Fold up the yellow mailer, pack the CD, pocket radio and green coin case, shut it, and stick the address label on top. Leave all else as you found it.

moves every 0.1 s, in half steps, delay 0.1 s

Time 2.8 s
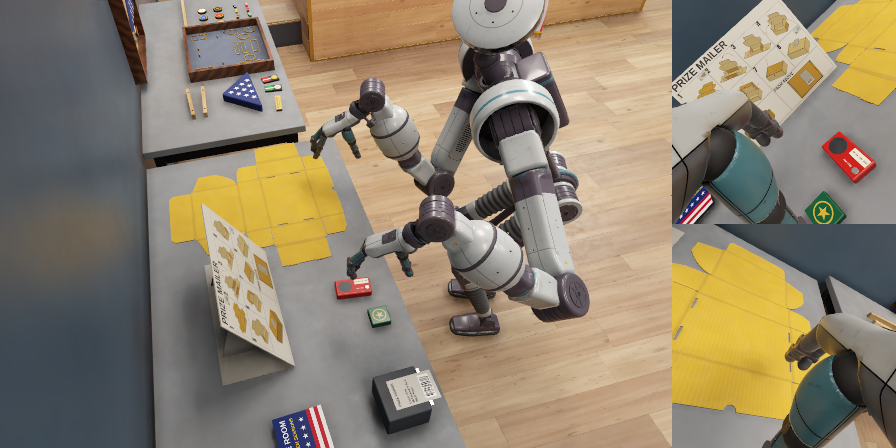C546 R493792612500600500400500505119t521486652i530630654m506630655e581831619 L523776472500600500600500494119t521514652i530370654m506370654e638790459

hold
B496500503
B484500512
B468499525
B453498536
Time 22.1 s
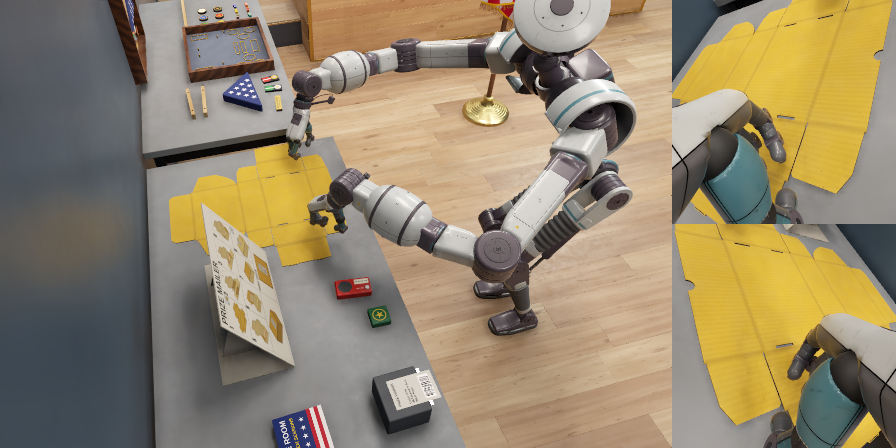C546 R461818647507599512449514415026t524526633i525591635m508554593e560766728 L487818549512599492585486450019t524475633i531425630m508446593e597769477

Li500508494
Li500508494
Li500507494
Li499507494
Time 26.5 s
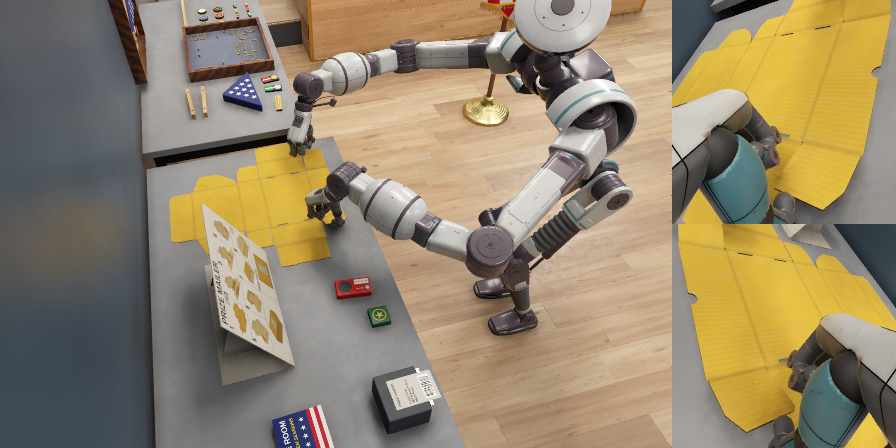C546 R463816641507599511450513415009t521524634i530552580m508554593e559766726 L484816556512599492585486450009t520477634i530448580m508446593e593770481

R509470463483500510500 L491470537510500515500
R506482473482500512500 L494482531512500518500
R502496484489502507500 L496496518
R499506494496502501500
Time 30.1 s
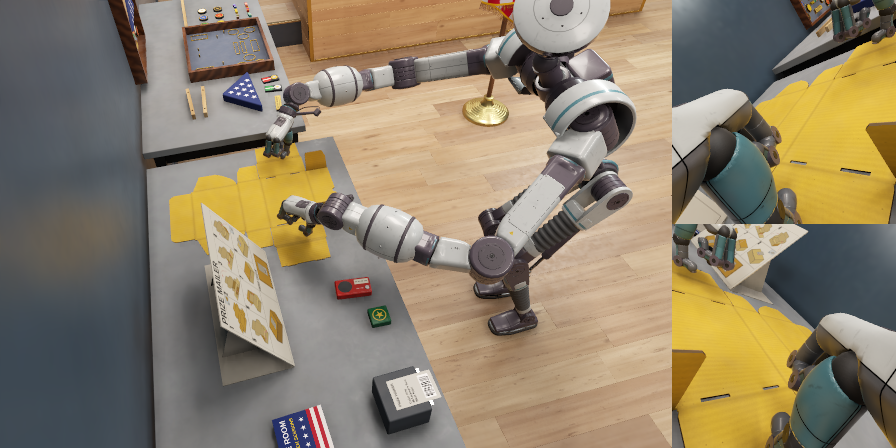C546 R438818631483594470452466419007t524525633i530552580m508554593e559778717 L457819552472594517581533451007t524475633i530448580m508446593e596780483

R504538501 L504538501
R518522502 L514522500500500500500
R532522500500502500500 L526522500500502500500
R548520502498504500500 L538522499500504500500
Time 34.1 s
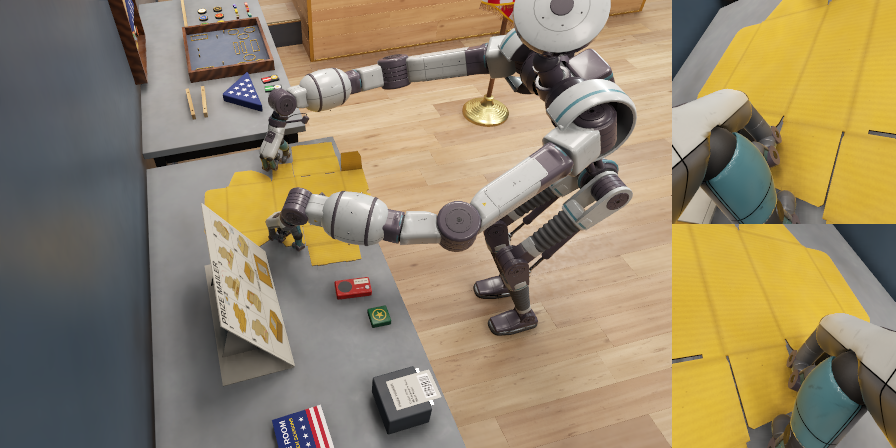C546 R438826634508599511442514420009t522524634i530552580m508554593e547767699 L453827540512599492581486443009t522476634i530448580m508446593e576767501

R505448480 L497450522
R505452474e492476499 L496450528
R504458468498500500500e492478497 L493456533
R507464467496500501500 L493462535503498504500
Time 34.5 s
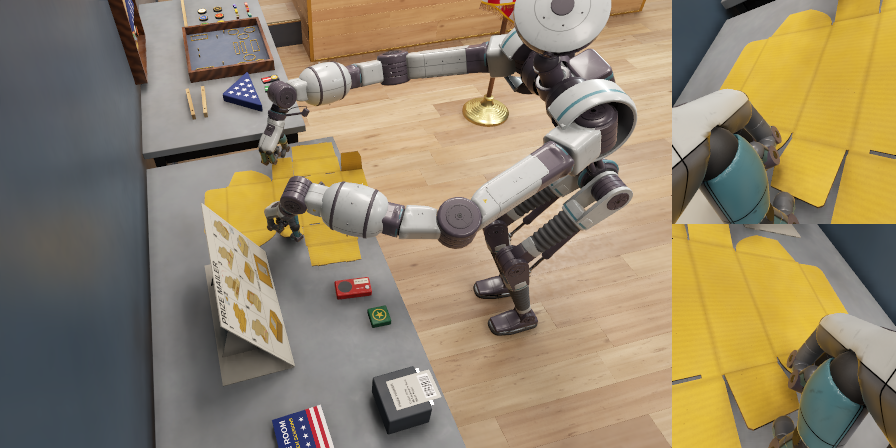C546 R438817631508599511442514419009t521523634i530552580m508554593e546763700 L453817543511599492581486442009t520476634i530448580m508446593e574763501

R507470465487500506500 L493470537509500511500
R506476471482500512500 L496476530512500518500
R502482484485500510500 L500482516510500515500
L501490508
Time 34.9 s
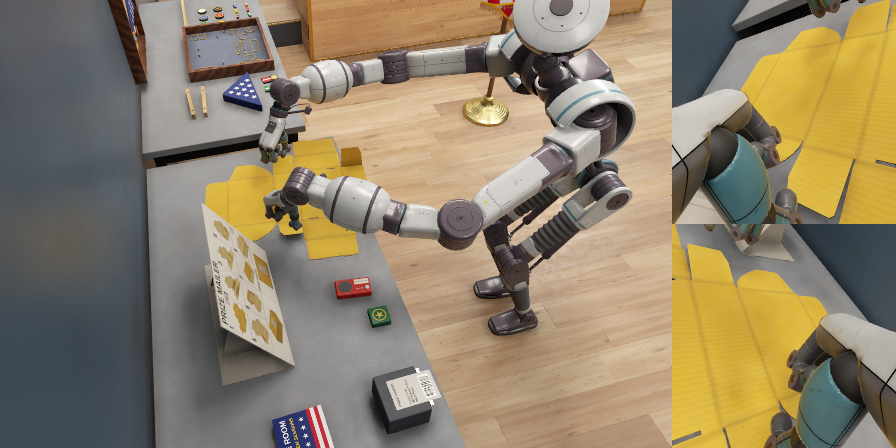C546 R439811624503600503442504418008t524525633i530552580m508554593e547763702 L451812549503600497581496442008t524475633i530448580m508446593e575763499

R500500500
hold
hold
hold
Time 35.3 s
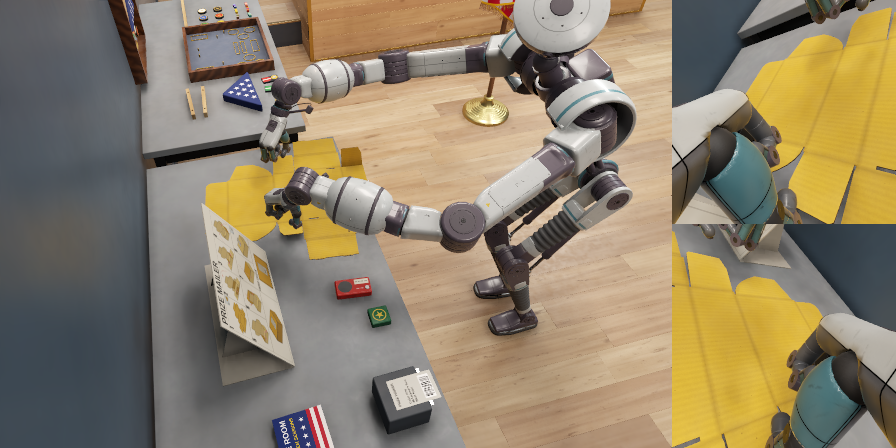C546 R439810624502600501442502418007t524525633i530552580m508554593e547764703 L451811550501600499582498442008t524475633i530448580m508446593e577764498

R497504534504502497500 L505512478493502491500
R495510566509502493500 L508526459488502482500
R492514590513504492500 L506544456488502482500
R493518584511502491500e502484518 L503552474493502489500e494502513
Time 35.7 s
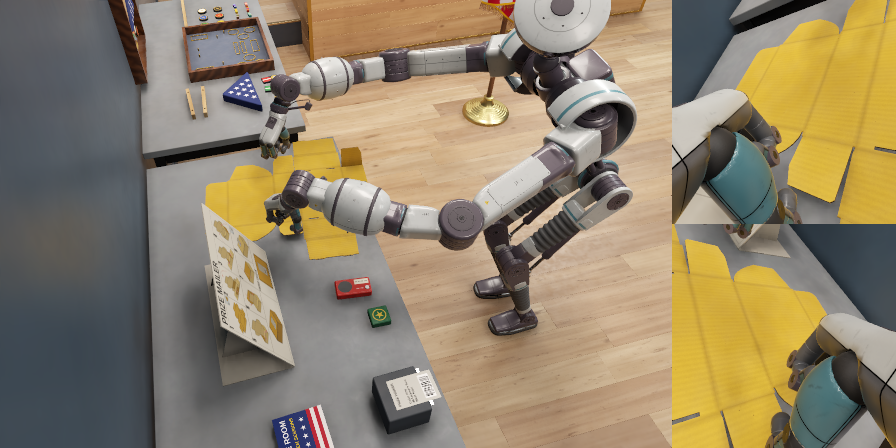C546 R439811632505600505442507419007t524525633i530552580m508554593e548763705 L452814544508599494581490442008t524475633i530448580m508446593e575763499

R493534568509502493500 L504540488
R495550550506500497500
R499542526504500499500
R499518510 L500500500
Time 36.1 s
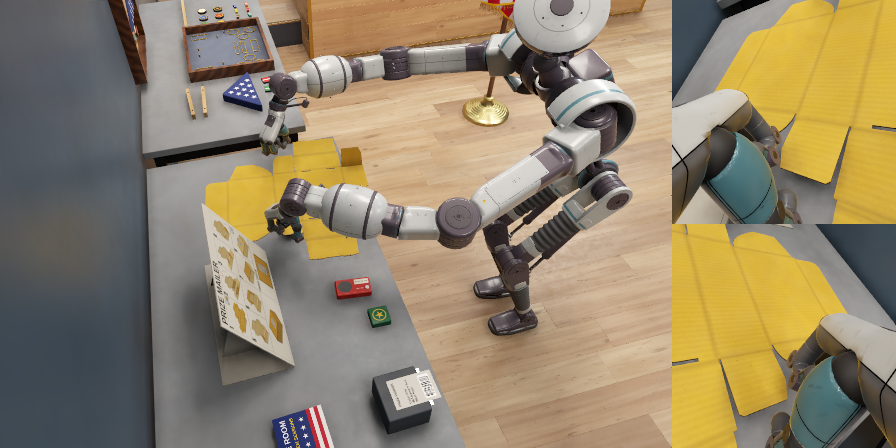C546 R438819645508599510441513420007t524525633i530552580m508554593e549763708 L453820542511599492580486441008t524475633i530448580m508446593e574763501

hold
hold
R500500500
R500506500 L500504500
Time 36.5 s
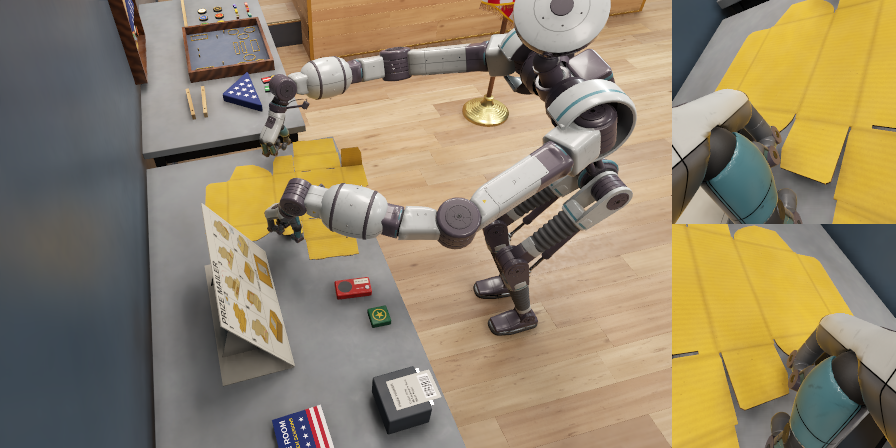C546 R438820645508599511441514420007t524525633i530552580m508554593e549763707 L453820542511599492580486441008t524475633i530448580m508446593e574763501

R500514498 L499510504
R501522494 L497516506
R501524494 L497518508
R501520490 L497514508
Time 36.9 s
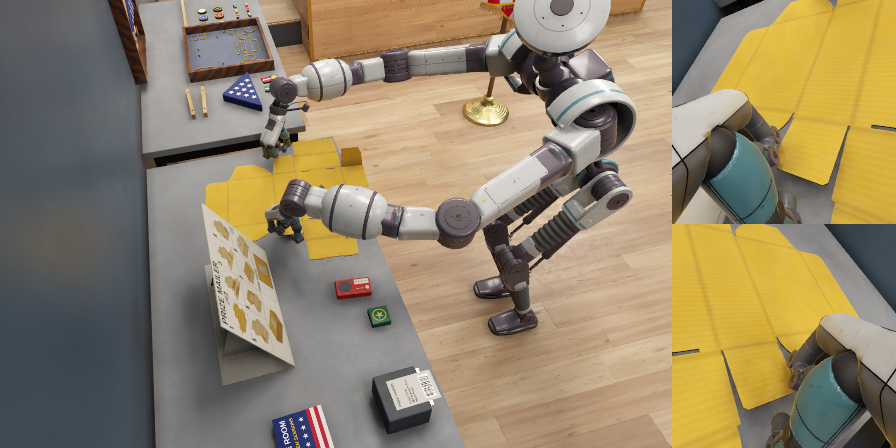C546 R438823645508599511441514420007t524525633i530552580m508554593e549764707 L453822543511599492580486441008t524475633i530448580m508446593e574764502

R502510486 L498508514
R503502480 L497502520
R503500480 L497500522
R503494480 L497494520
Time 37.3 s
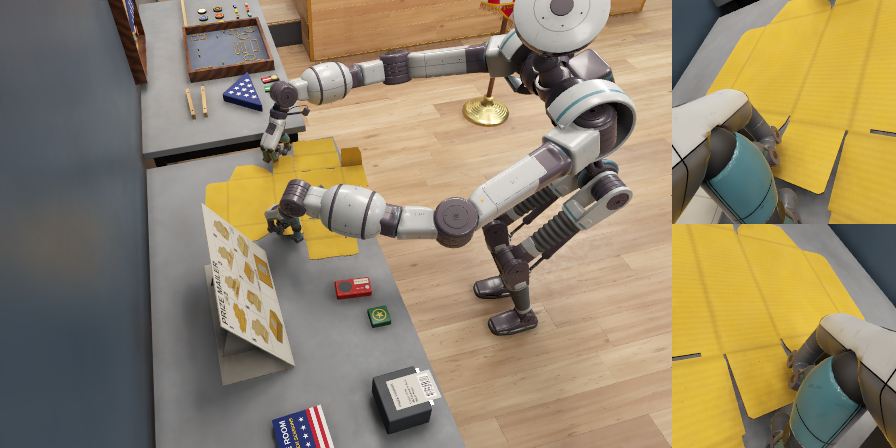C546 R438824642508599511441514420007t524525633i530552580m508554593e549766705 L452824546511599492580486441008t524475633i530448580m508446593e574765503

R502484486 L496484514
R502472486 L498474514
R504468486 L498472516
R502470482 L498474518
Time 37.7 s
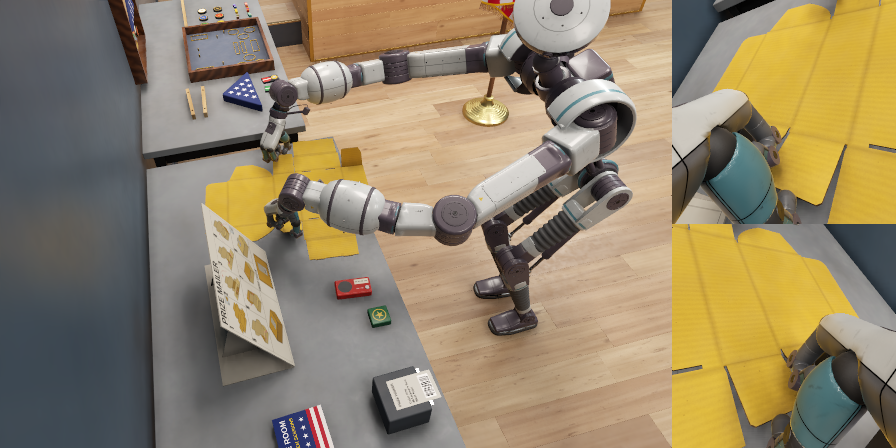C546 R439821639508599511441514420009t523524633i530552580m508554593e548765705 L452820549511599492580486441009t523476633i530448580m508446593e573764504

R503472480 L498476518
R503474478498500502500e496486501 L497476520502500502500
R503474476493500505500 L497478522505500509500
R503474476489500509500 L497478522510498513500
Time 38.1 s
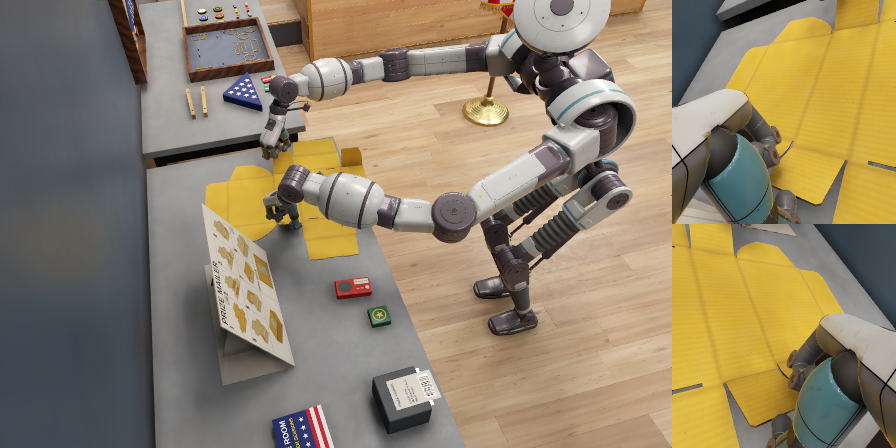C546 R439815636508599510441512420009t523524633i530552580m508554593e547763705 L451815552510599492580487441009t523476633i530448580m508446593e572762505

R503474474482500512500 L497480522512498516500
R503480480485500510500 L497484520510500513500
R501490490 L498492514507500509500e510504485
hold
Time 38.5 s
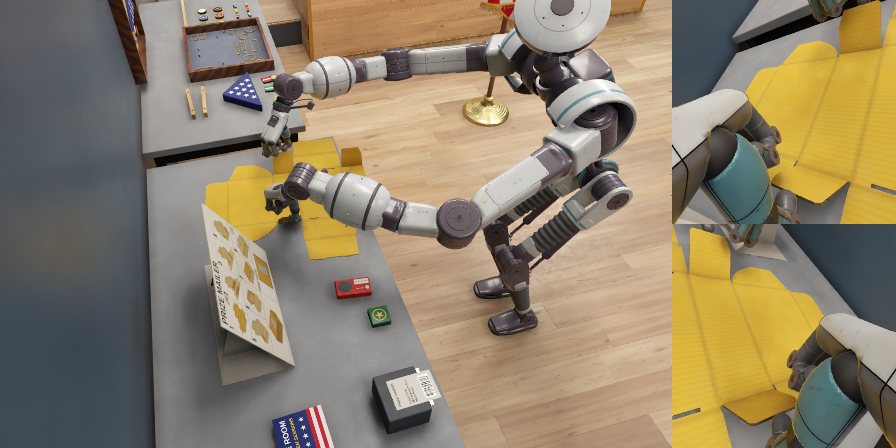C546 R440810631501600501441501419008t524524633i530552580m508554593e549764709 L450811556501600499580499441008t523476633i530448580m508446593e575764501

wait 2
R500502500
hold
R500504500
R498504500
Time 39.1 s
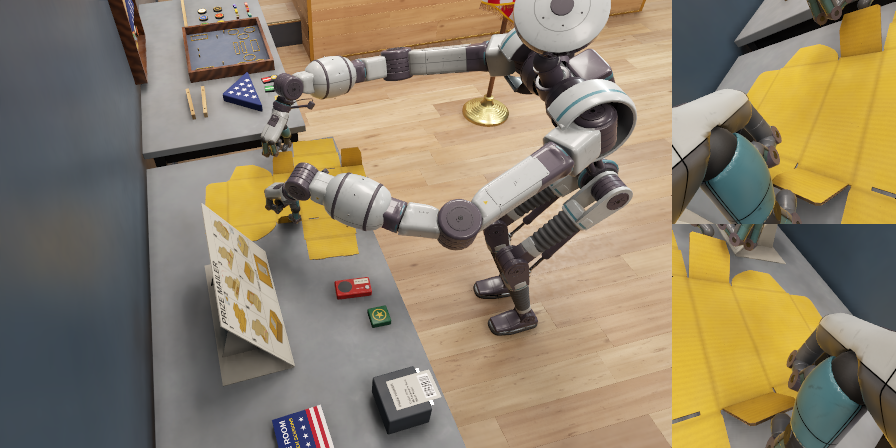C546 R440810631501600500441500419008t524524633i530552580m508554593e550764709 L450811557500600500581500441008t523476633i530448580m508446593e575764500

hold
hold
hold
R501494492487502510500 L499494508509500511500
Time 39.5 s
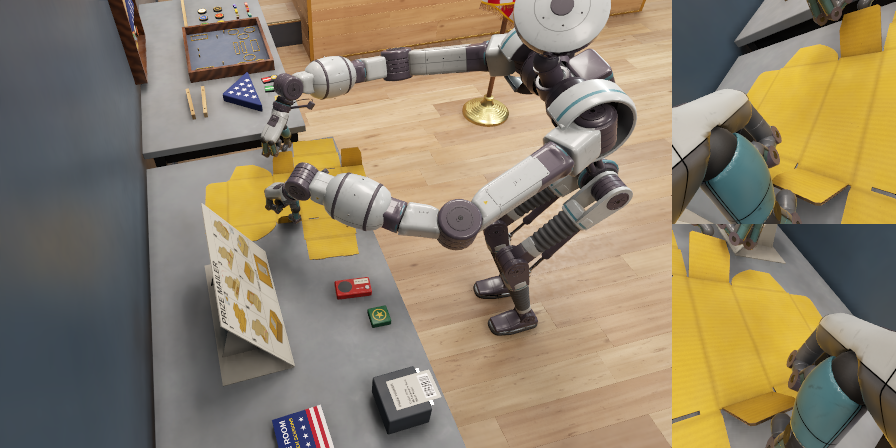C546 R439810631501600500441501419008t524524633i530552580m508554593e550764709 L450811557500600500581500441008t523476633i530448580m508446593e575764500

R502484486476502517500 L498486516517500522500
R506482485471500522500 L501484520520500529500
R507482479471500522500 L501486524522500531500
R507492475469500522500 L498494528522500531500
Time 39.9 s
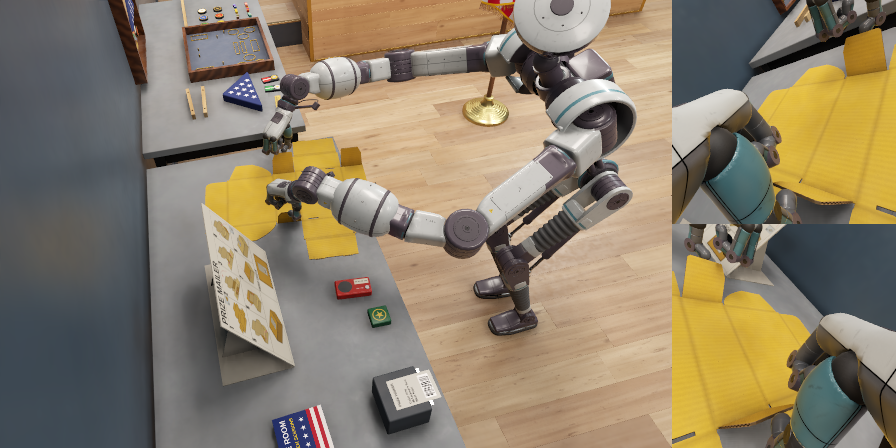C546 R440807627490598485442482421008t524525633i530552580m508554593e554769714 L449808560486598510579517442008t523475633i530448580m508446593e579768496

R506500471471502522500 L498502532522500529500
R505510460480508515500e523536511 L494510542515494520500
R507516450491514507500e508518499 L491516549507486509500
R505518444498522502500e499508490 L489520555502478502500
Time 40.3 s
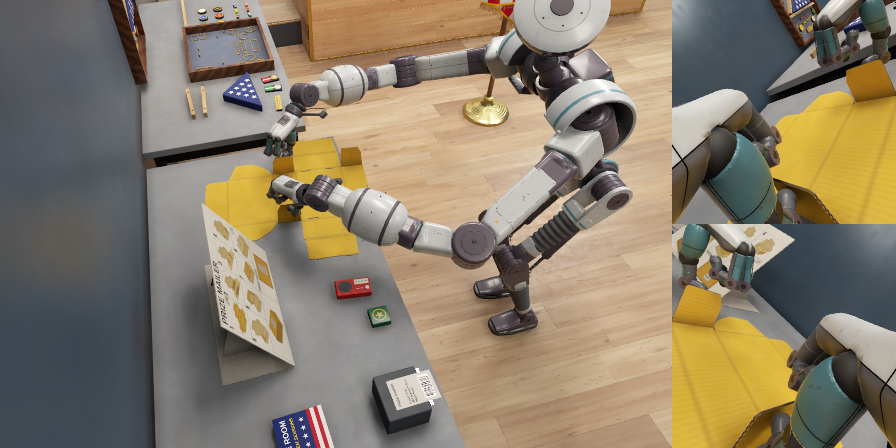C546 R440808620477593471442463427008t524525633i530552580m508554593e560778718 L448808567470593521576537447008t523475633i530448580m508446593e586778494

R505524446500530500500e498512486 L489524553500470502500
R505532450500532500500e501522480 L488532547500468502500
R504538456500530500500e503534474 L490538545500470502500
R503546464500522502500e506538471 L491546535500476502500
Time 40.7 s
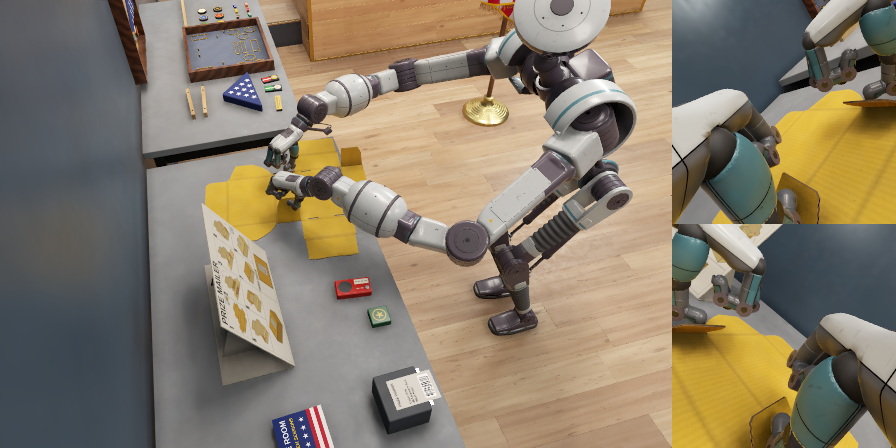C546 R441813610473593475429463439008t524525633i530552580m508554593e559780715 L446813577466593515585537462008t523475633i530448580m508446593e584783500

R502550470500516502500e508538473 L494550529500484502500
R500534484 L496534516
R500510498500502500500 L499512504
R497466522500488500500 L503464478498510500500
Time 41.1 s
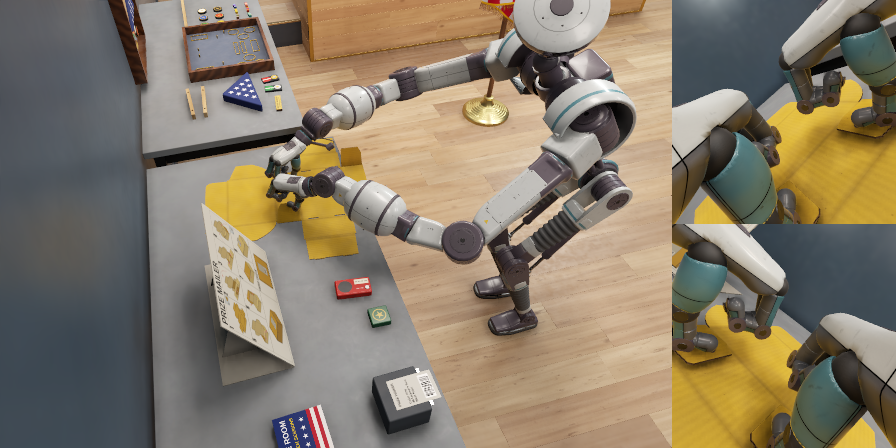C546 R441820605470593478424463446008t524525633i530552580m508554593e560786710 L445820582465593512588537470008t523475633i530448580m508446593e584790507

R496430542502478500500 L508428459498522498500e495434445
R498400558504470497500 L516400444497530494500
R512404562507468491500 L530406443496532487500
R530434575507474491500 L554438441496526487500
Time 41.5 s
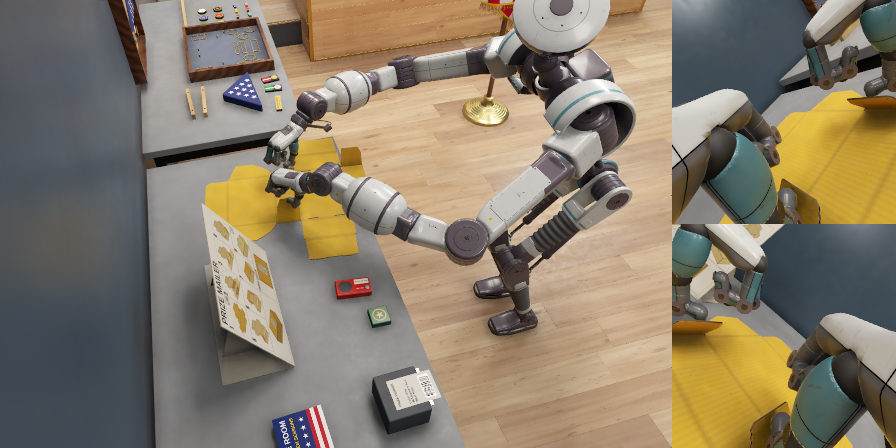C546 R441807613475594476433466435007t524525633i530552580m508554593e558777717 L447807574469594514584534457007t524475633i530448580m508446593e583780499

R553470584505482493500 L575470435497518492500
R566494592505486495500 L592496434499514494500
R573498589503488496500 L595498436501512496500e575496419
R574518577500490498500 L595518450501510496500
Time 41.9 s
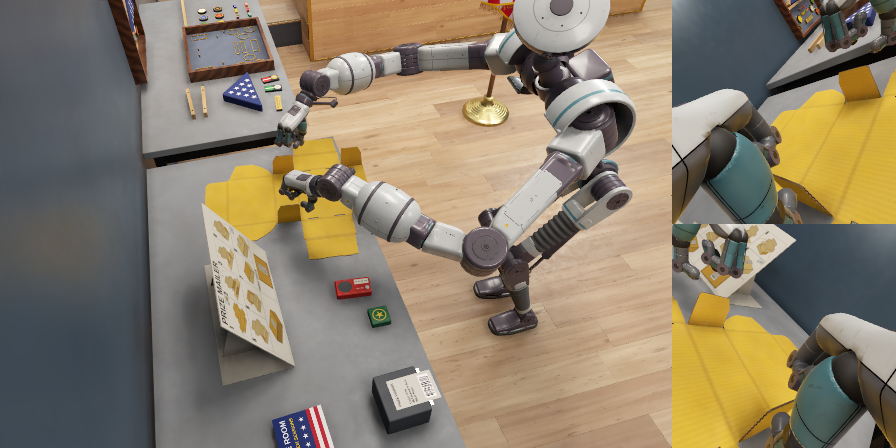C546 R452801629481596478440471426007t524525633i530552580m508554593e563771730 L462801562475596515579529446007t524475633i530448580m508446593e591774485

R577540559496492499500 L591542468502508500500
R574570532494496501500e566520561 L581570495506504503500
R565584511492498503500e558526546 L567586511507502505500
R543586498494498503500e539528523 L541586514505502505500
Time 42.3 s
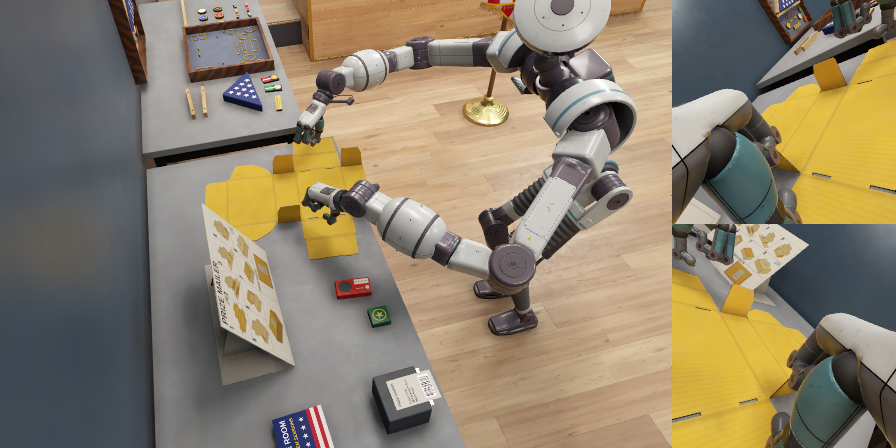C546 R467810639481595474443468424007t524525633i530552580m508554593e577773744 L479810557474595518577532444007t524475633i530448580m508446593e606777473

R518576498 L515576506
R502556500 L500556500
R500540498 L500540498
R504522488 L506524487
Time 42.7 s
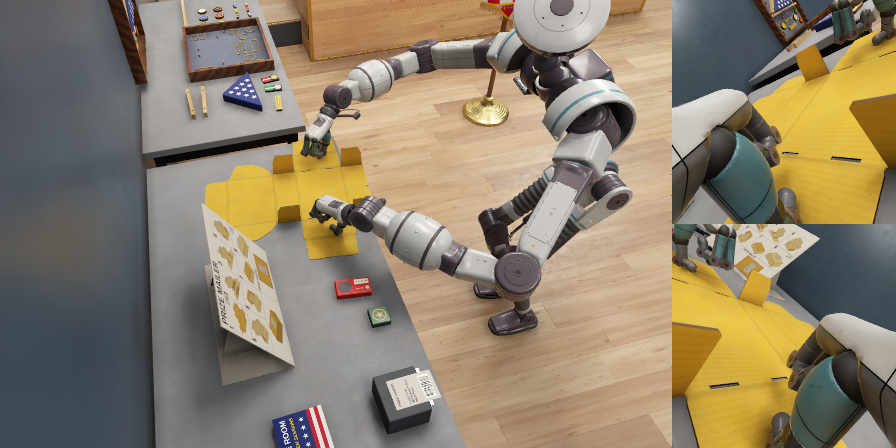C546 R471822639480594472444465425007t524525633i530552580m508554593e582778747 L482822559472594520576534444007t524474633i530448580m508446593e612784472

R505522474 L509522475
R505522464498498500500 L509522465502498500500
R505516462 L509516463
R503492478498500500500 L506494469502500500500e517484480
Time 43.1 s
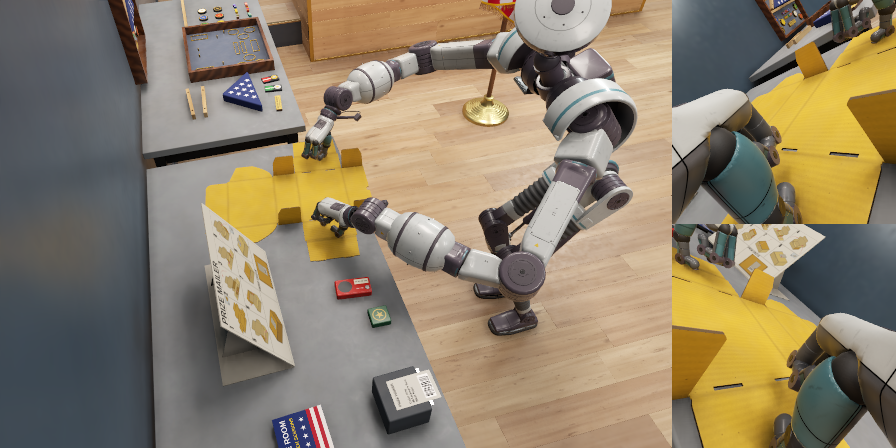C546 R472823635481595474444467424008t521525633i530552580m508554593e581779745 L484823555473595519577533445002t525469632i530448580m508446593e614784471

R498470502502500498500 L504472470499500496500
R490468543513500490500 L507468446490500487500
R487480581525500481500 L515482421481500473500
R484500601533500476500 L518498399476500467500
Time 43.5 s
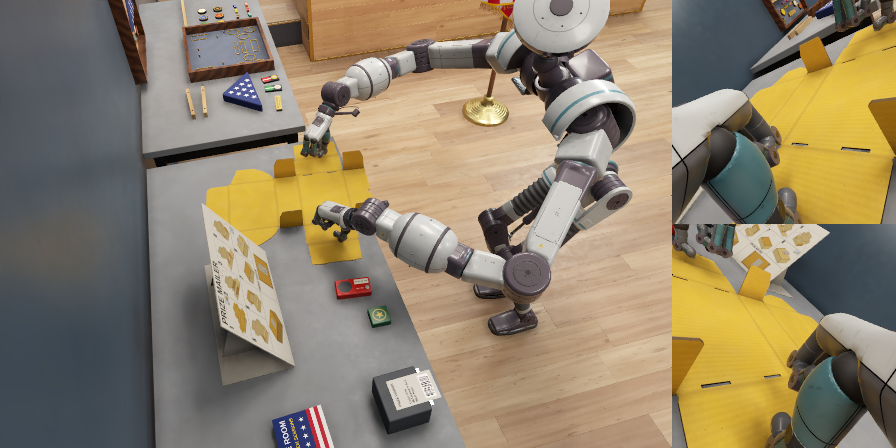C546 R471819638486597480443475421007t524525633i530552580m508554593e578776744 L486819545479597514579525444007t524474633i530448580m508446593e616779467

R482508603536500475500e474454497 L516506395475500462500
R480510602538500473500e469456490 L514510395473500460500
R481508596536500475500e468460486 L513506403475500462500
R489506563525500481500 L511504437483500476500
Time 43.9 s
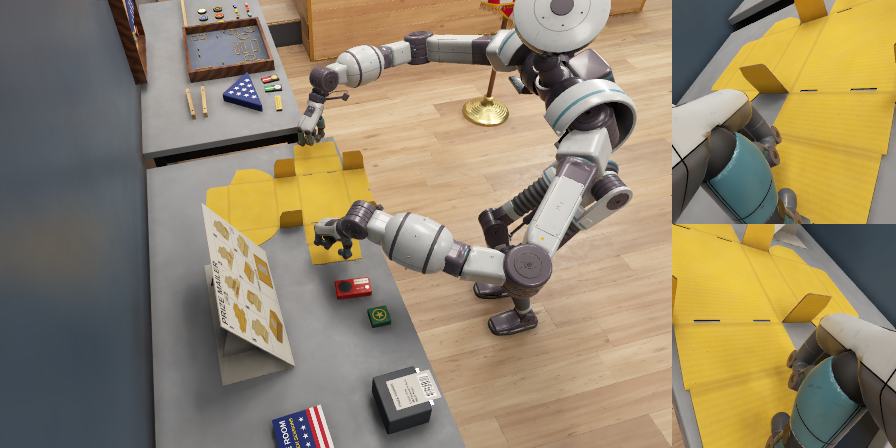C546 R469820660503600503441504419007t524525633i530552580m508554593e575768745 L490821524504600497581495442007t524474633i530448580m508446593e613770465

L506498473491500489500
hold
hold
hold
